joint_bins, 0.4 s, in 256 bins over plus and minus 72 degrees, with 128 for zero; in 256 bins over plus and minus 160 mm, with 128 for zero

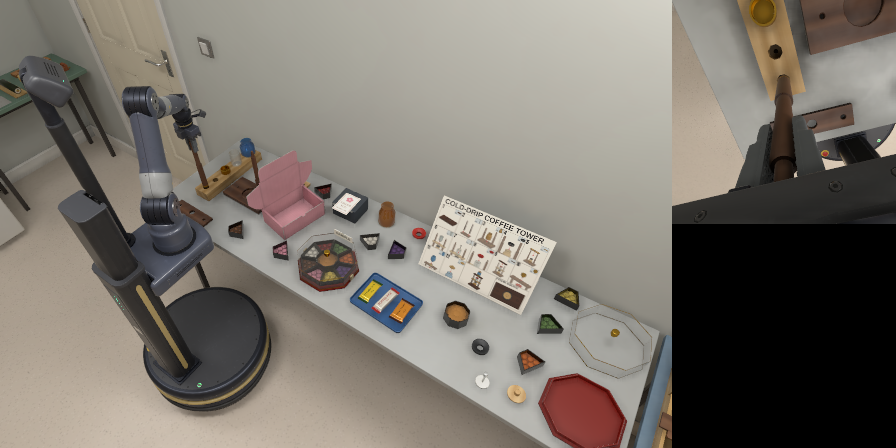R joints -35 30 88 0 62 35, 420 253 272, 0 -1 -100, 1 -100 1, 19. Torso joints 513. Base. Camera -489 -1210 1476, 54 42 -73, 58 -81 -4

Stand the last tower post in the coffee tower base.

131 119 116 128 149 122 0 128 128 128 128
